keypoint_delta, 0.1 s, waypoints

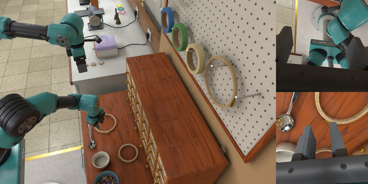R -218 975 661, 6 100 5, 53 -8 85, 27. L -262 619 756, 0 100 0, 33 0 -94, 94. Camera 1072, 0 73 68, 100 -1 0

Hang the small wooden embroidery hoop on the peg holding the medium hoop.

R497529513492498494486504487 L500500500
